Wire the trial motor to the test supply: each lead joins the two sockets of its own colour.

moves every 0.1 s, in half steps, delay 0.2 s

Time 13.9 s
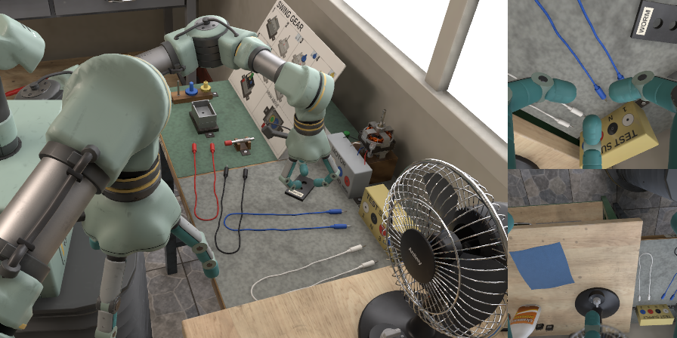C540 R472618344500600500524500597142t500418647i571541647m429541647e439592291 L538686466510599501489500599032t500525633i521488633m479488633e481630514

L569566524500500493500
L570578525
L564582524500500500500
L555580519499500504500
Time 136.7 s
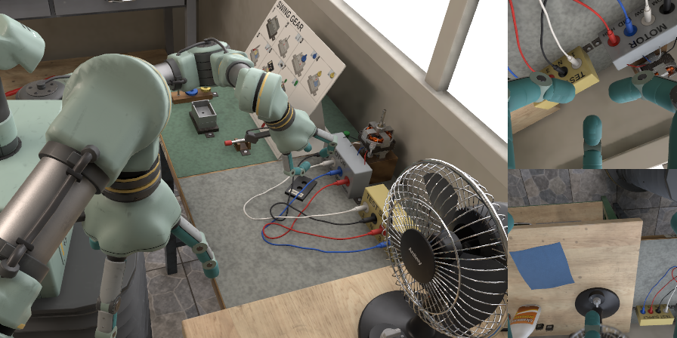C540 R472618344500600500524500597142t500418647i571541647m429541647e439592291 L538669470554581524466495594033t500524633i522487632m479488633e481642517

L463470508498500506500
L481484506
hold
hold
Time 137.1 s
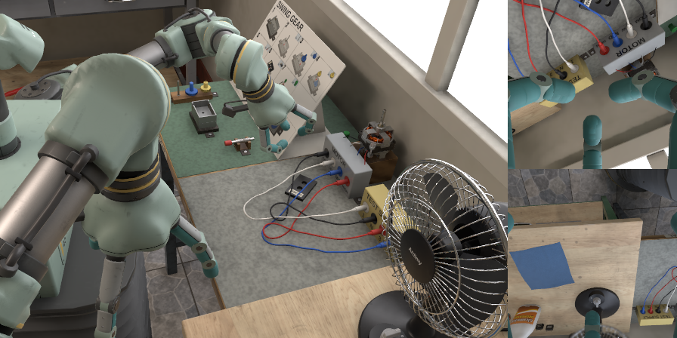C540 R472618344500600500524500597142t500418647i571541647m429541647e439592291 L527660473549584523466495594033t500524633i522487632m479488633e475629523

hold
hold
hold
hold
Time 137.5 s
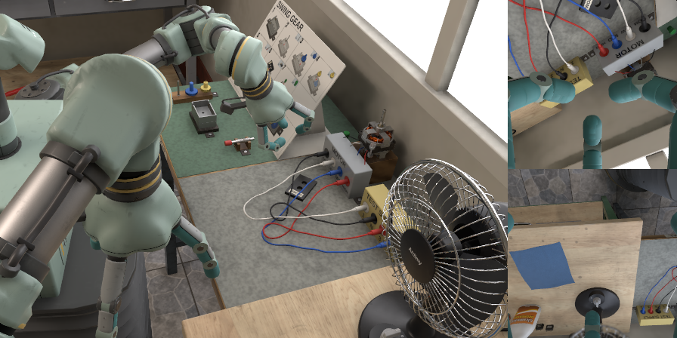C540 R473618344500600500524500597142t500418647i571541647m429541647e439592291 L526659473548585522466494594033t500524633i522487632m479488633e474628523

hold
hold
hold
hold
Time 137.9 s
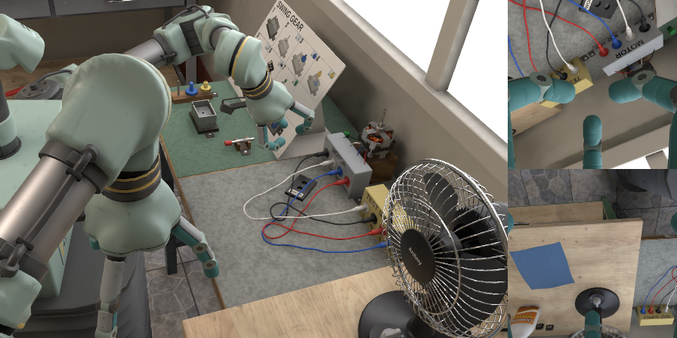C540 R472618344500600500524500597142t500418647i571541647m429541647e439592291 L526659473548585522466494594033t500524633i522487632m479488633e474628523

hold
hold
hold
hold
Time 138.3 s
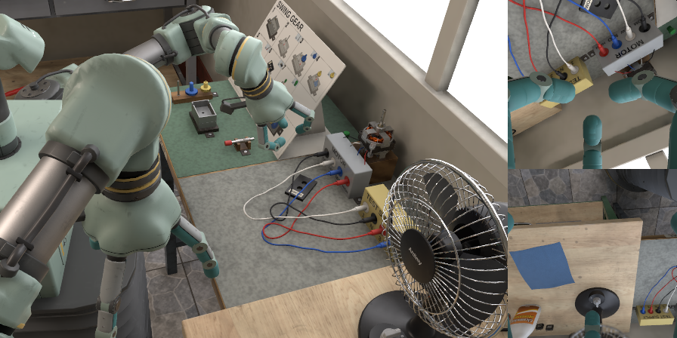C540 R472618344500600500524500597142t500418647i571541647m429541647e439592291 L526659473548585522466494594033t500524633i522487632m479488633e474628523

done
